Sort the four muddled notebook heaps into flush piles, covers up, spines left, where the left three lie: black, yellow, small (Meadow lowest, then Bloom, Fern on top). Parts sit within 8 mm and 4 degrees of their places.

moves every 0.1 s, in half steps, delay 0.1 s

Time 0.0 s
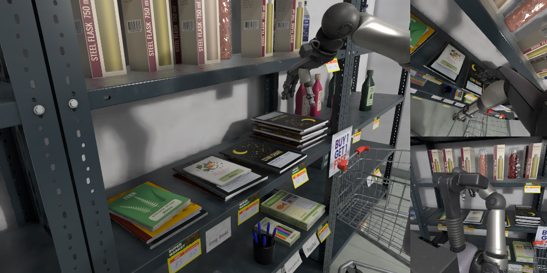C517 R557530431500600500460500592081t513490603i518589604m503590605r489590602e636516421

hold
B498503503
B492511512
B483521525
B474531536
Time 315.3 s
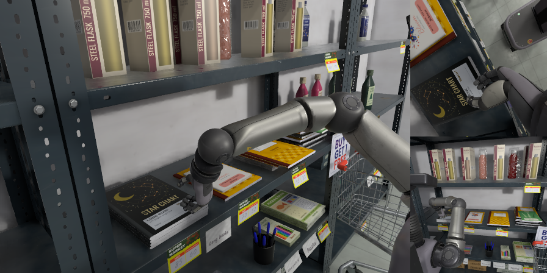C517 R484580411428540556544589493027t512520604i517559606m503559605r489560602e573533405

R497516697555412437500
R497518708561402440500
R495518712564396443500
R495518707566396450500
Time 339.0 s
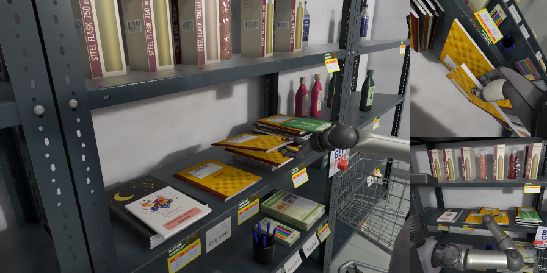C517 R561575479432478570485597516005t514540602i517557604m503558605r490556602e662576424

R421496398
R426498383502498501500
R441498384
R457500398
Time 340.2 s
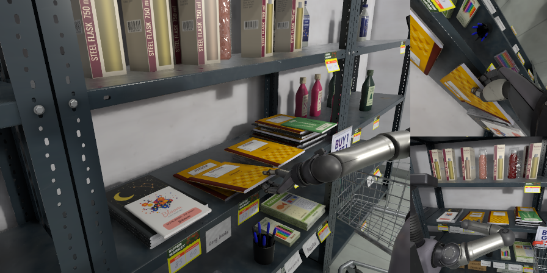C517 R542591450430490570493599507004t513541602i517557605m503558605r490557602e642565435

Rt501507497i500496499m500497499r500499500
Rt500499500i500501500m500501500r500501500
R500498500500500500500t500497500i500502500m500502500r500502500
Rt500496500i500503500m500503500r500503500
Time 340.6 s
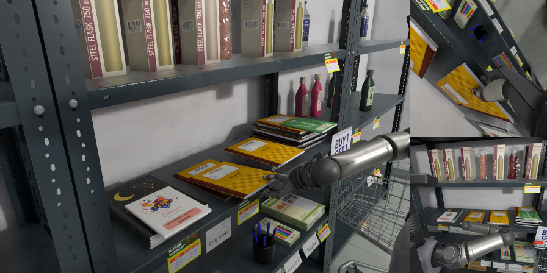C517 R542594450430492570494600506006t513540602i517558605m503558605r489558602e641565436

Rt500496500i500504500m500504500r500504500
Rt500485502i500506500m500505500r500505500
Rt500485502i500506500m500505500r500504500
Rt500487501i500505500r500503500
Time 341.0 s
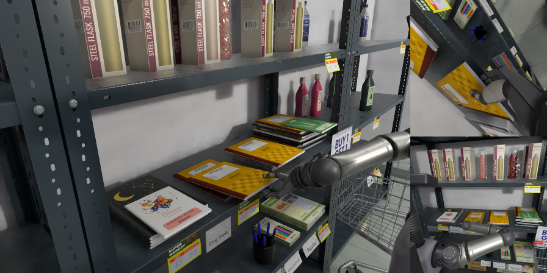C517 R542594450430492570494600506017t513534603i517564605m503564605r489563602e642565436

Rt500493501i500502501m501502500
Rt500496500i500499500
Ri500497500
Ri500496500m500499500r500499500
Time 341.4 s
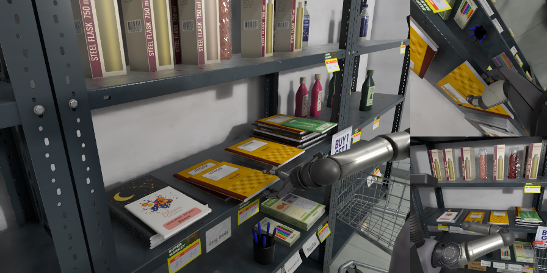C517 R542594450430492570494600506035t513521604i517567605m504568605r489567602e642565436

Ri501496500m500498500r500498500
hold
Ri500496500
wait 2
Ri500497499m500498500
Rm500495500r500497500
Rm500494500r500495500
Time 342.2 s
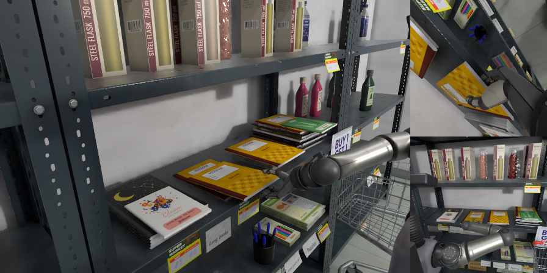C517 R542594450430492570494600506032t513520604i518564605m504565605r489565602e642565436

Rm500495500
Rm500495499
Ri500501500r500498500
Ri500500501m500496499
Ri500498501
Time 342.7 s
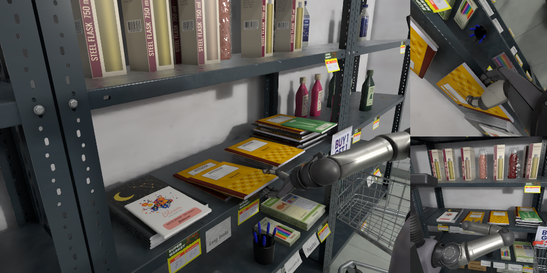C517 R542594450430492570494600506029t513520604i518562605m504560605r489560602e641565436

Ri500496500
Ri500497500
Rm499497500
R499500497
R499500497499500497500
R498504499493500491500
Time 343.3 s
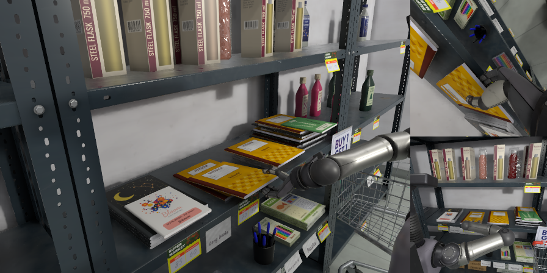C517 R542594450430492570494600506027t513520604i518560606m503559606r489559602e641565436

R497506501483500483500
R494510504471500470500m501498499
R491514507458500459500m501499499
R488516508452500450500
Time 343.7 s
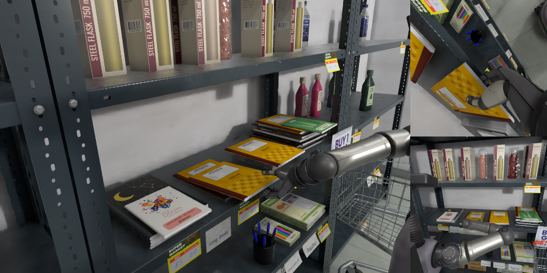C517 R541596450429504571503600497026t513520604i518559606m503558606r489559602e640563436

R486516508451500449500
R488514504457500456500
R491510501467500468500
R500506494479500482500
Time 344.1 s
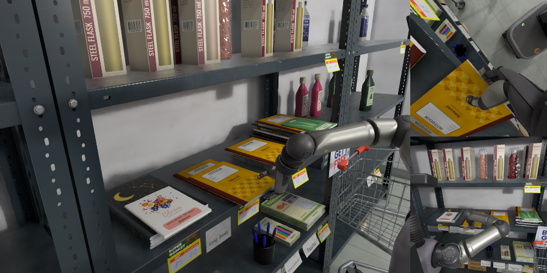C517 R540600452436543564530590470026t513520604i518559606m503558605r489560602e631556437

R511504487m500501501
R521500478
R528500472
R528498472m500501500
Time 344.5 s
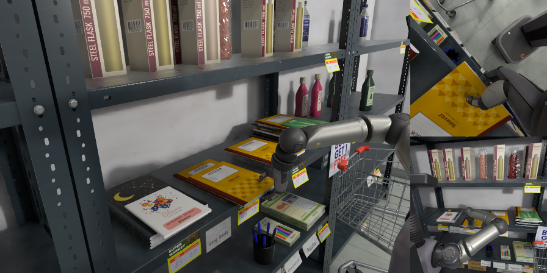C517 R541601450440553560537585462026t513520604i518559606m503558605r489559602e629555437

R524500475
R515500482
hold
hold
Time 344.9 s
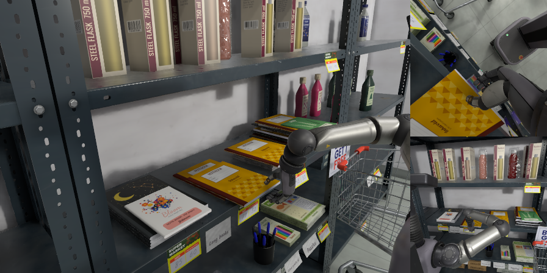C517 R545601446440553560537585462027t513520604i518559606m503559606r489559602e633556436

hold
R496488477493486491500
R489480460484470479500e476488502
R470472461481460471500e447480504
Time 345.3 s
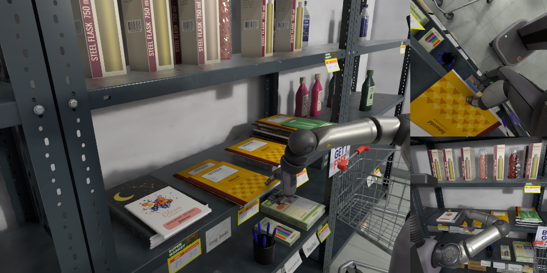C517 R545601445440555558539584462027t513520604i518559606m503559606r489559602e633556436

R448474478479458471500
R444482502486470480500
R450490520
R456496531
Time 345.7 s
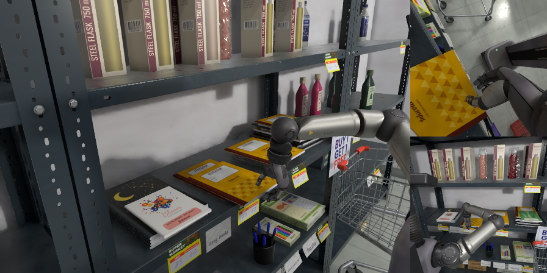C517 R537598441439570536561571464027t513520604i518559606m503559606r489559602e622552437

R459498536500500500500
R458500538
R458500538
R463498535
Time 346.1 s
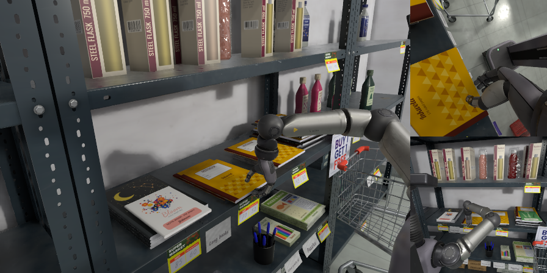C517 R531597446439571535561570464027t513520604i518560606m503559606r489559602e615551437

R468498529i500499500
R475498521
R482498515i500498499
hold
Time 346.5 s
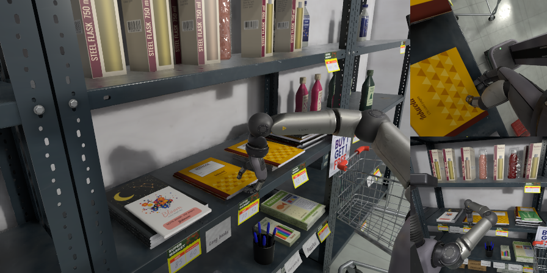C517 R525597452439571535561570464027t513520604i518560606m503559606r489559602e609552436

hold
R505492493
R512484485503502503500i500499500
R523462472512514519500
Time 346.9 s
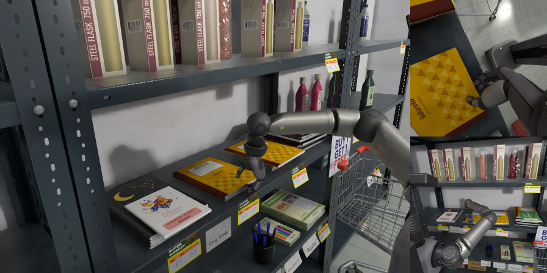C517 R525597453439571535561571464026t513520604i518558605m503559606r489559602e608552436

R529444462525526537500i500501501
R534432455537538550500
R529432456542540554500
R518452468532530540500
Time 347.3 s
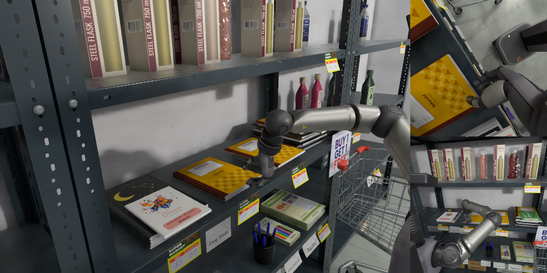C517 R529589448434555551544584467027t513520604i518559606m503559606r489559602e619549436

hold
R500492494
R499498497
R499498497500500500500
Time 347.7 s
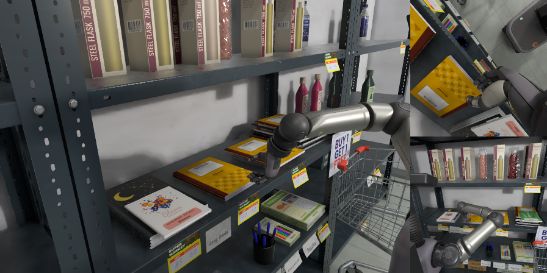C517 R531582445434535566524594476027t513520604i518559606m503559606r489559602e624547434

R504500501
R523500524498500499500
R550502549495500496500
R579500579494500493500
R601502600493500491500
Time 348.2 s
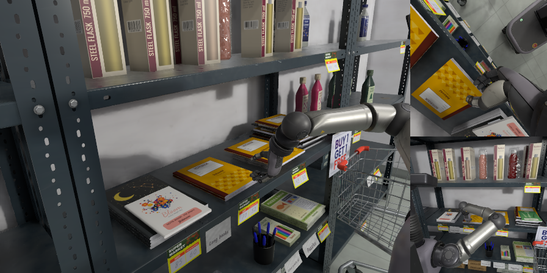C517 R535582448434536566525593475027t513520604i518559606m503559606r489559602e628548434

R617502616492500488500
R626504626490500488500
R628504627490502488500
R626506624489502489500
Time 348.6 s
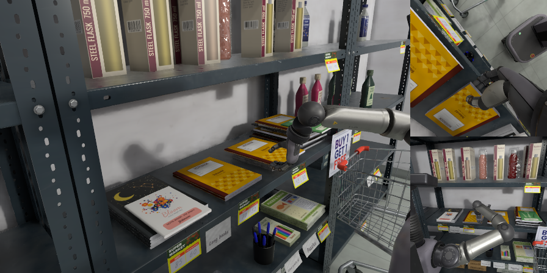C517 R554583467436543564530590470027t513520604i518559606m503559606r489559602e643557433

R615506614491502490500
R601506600491500490500
R576508576
R553508552496500494500
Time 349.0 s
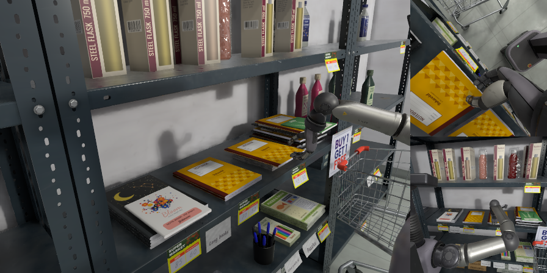C517 R575585487439551561535586464027t513520604i518559606m503559606r489559602e651563431

R528506528
hold
hold
hold
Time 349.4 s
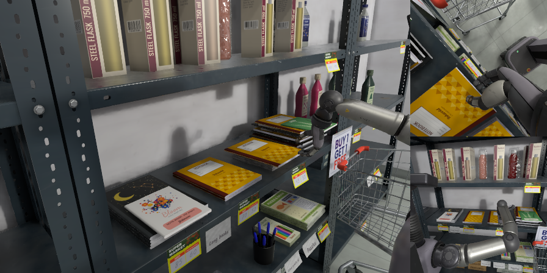C517 R582586494440553560537585462027t513520604i518559606m503559606r489559602e651564431

hold
R498516499
R497534501
R497552501
R497552501
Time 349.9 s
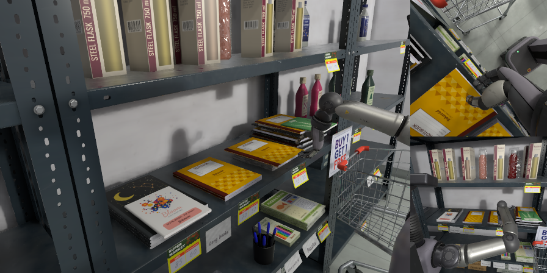C517 R582589494440553560537585462027t513520604i518559606m503559606r489559602e652565431

R498538499
hold
hold
hold
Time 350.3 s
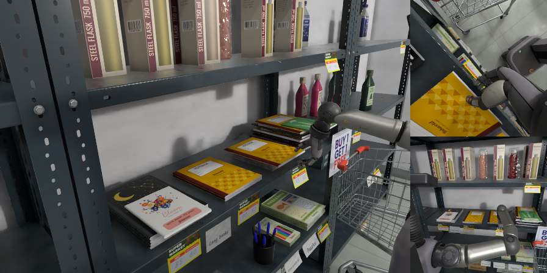C517 R582596495440553560537585462027t513520604i518559606m503559606r489559602e653567430

hold
R489498507
R481498516e479494511
R469498525
R465500530
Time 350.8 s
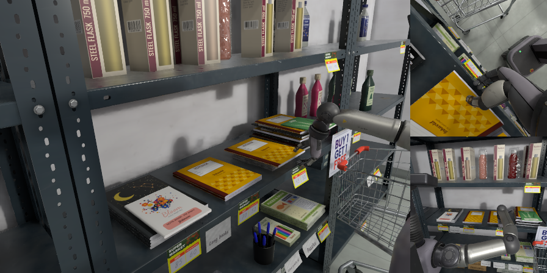C517 R581596496440553560537585462027t513520604i518559606m503559606r489559602e651566431

R469498527
R477498521504500501500
R488492510514500514500
R500488500528502528500
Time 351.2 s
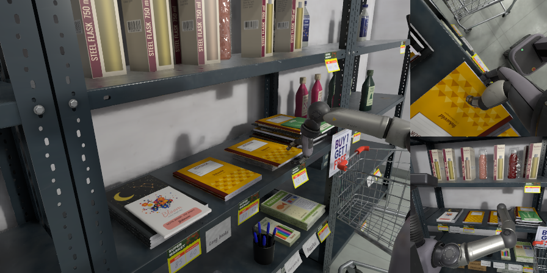C517 R575596501440553560537585462027t513520604i518559606m503559606r489559602e645564434

R510480491546502547500
R514472486559500559500
R510470485559498559500
R507474486548498548500t500503501i500494500m500495500
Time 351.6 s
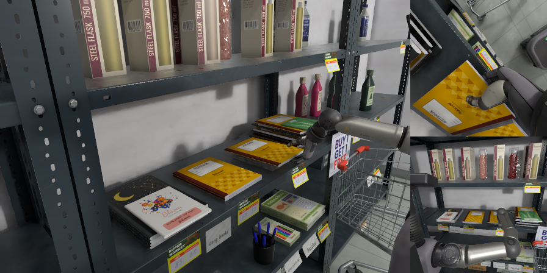C517 R576593501432524570517597483027t513520604i518559606m503560606r489560602e657571428

R502484488529498530500t500504501i500498500m500494500
R500490494513500516500t500504500m500499499
Rt500505499
Rt500506499m500502499
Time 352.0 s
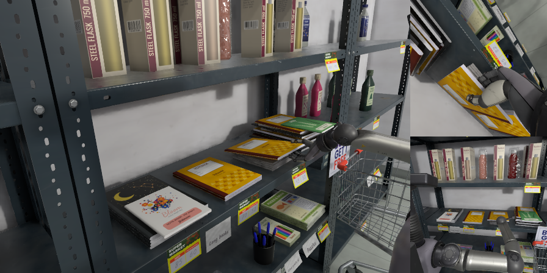C517 R577589499430493571495600505022t513523605i518557606m503557606r489559602e665579422

Rt499504500
hold
Rt500503500
R499498497t500503500
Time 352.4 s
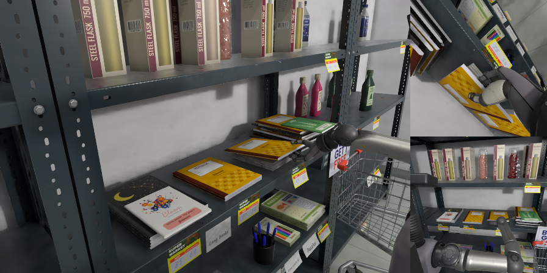C517 R577588500430492571494600505019t512528604i518559606m503559605r489559602e665579422

Rt500504500
hold
Rt500503500
Rt500504500
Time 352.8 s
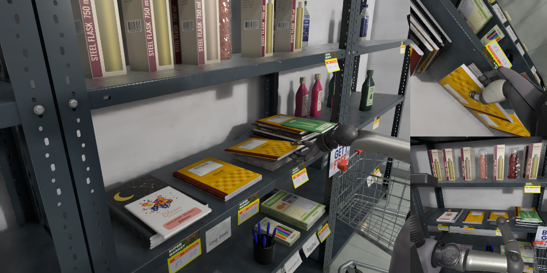C517 R577588499430492571494600505015t513532604i518559606m503559605r489559602e665579422

hold
Rt500504500
Rt500503499i500494499m500499500r500499500
Rt502513494i500488497m500495499r500498499
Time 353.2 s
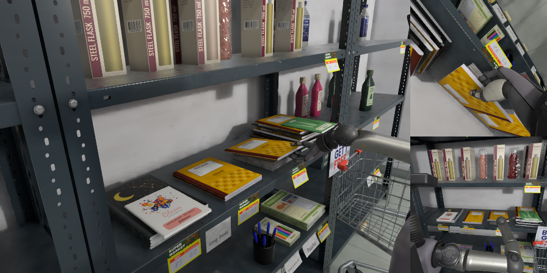C517 R577588499430492571494600505011t513536604i518559606m503559605r489559602e665579422

Rt503524486i499481494m500492497r500496499
Rt505529480i499478491m500490496r500495499
Rt504527482
Ri499477491r501496499
Ri499478491
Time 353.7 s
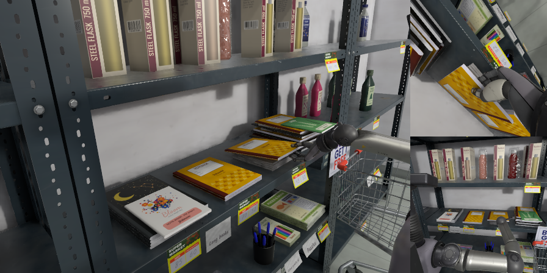C517 R577589499430492571495600505004t513540602i517556605m503556604r489556602e665579422

Rm501491497
hold
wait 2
R501494498502500501500
R501478498506500507500
